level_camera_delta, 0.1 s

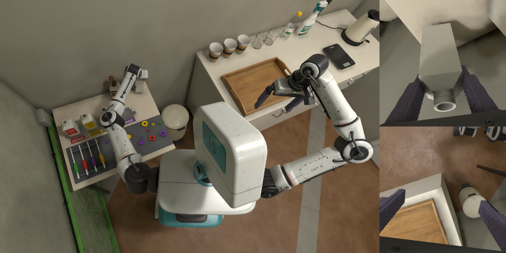R 438 710 411, 0 100 0, -100 0 2, 128. L -201 1094 784, -6 88 47, -100 -2 -9, 56. Base. Camera 1231, 11 91 39, 99 -12 0

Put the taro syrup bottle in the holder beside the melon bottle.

R499500500500500500500 L512483452494531500495
